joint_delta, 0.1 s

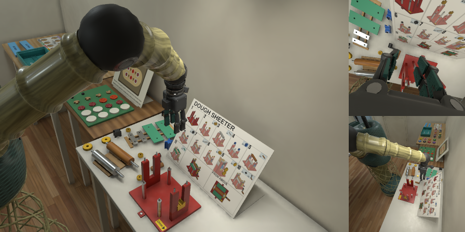R joints 132 21 38 104 -54 -54 40, 739 -88 247, 4 1 -100, 23 -97 0, 49. Torso joints 716. Base. Camera 342 -882 913, 36 73 -58, 91 -42 3

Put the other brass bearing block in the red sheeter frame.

R469453522453512502512499 T501 B500500500
